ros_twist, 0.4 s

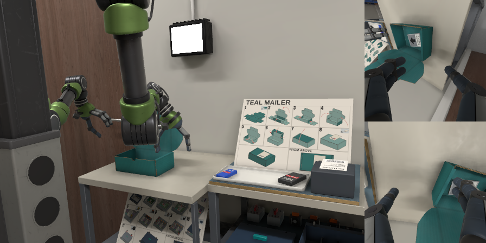R 516 -55 113, 10 4 -99, -36 93 0, 111, tips 0 -65 146, 12 63 147, -12 63 147. L 512 314 176, 23 -60 -76, 10 79 -60, 79, tips 0 49 145, 12 -47 147, -12 -48 147. Base. Camera -515 -710 418, 85 50 -16, 50 -87 -6

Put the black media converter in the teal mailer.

right_twist: {linear: {x: 0.008, y: -0.239, z: 0.001}, angular: {x: 0.00, y: 0.07, z: -0.39}}
right_gripper: {position: 0.103}
right_thumb: {thumb_x: 0.000, thumb_y: 0.009, thumb_z: 0.000}
right_index: {index_x: 0.000, index_y: -0.007, index_z: 0.000}
right_middle: {middle_x: 0.000, middle_y: -0.005, middle_z: 0.000}
left_twist: {linear: {x: 0.000, y: 0.000, z: 0.000}, angular: {x: 0.00, y: 0.00, z: 0.00}}
left_gripper: {position: 0.080}
left_thumb: {thumb_x: 0.000, thumb_y: 0.000, thumb_z: 0.000}
left_index: {index_x: 0.000, index_y: 0.000, index_z: 0.000}
left_middle: {middle_x: 0.000, middle_y: 0.000, middle_z: 0.000}
cmd_vel: {linear: {x: 0.000, y: 0.000}, angular: {z: 0.000}}
